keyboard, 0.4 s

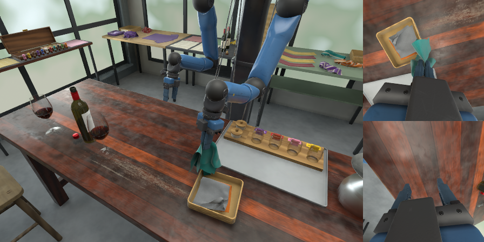R -76 591 1047, -15 97 -21, -57 -26 -78, 70. L 85 538 580, -13 98 -16, -56 6 83, 6. Base. Camera 724, -1 59 81, 100 1 0

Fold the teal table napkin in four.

R> d1 s1 k1 e1 x3 L> a5 r1 w15 k1 e15 l3
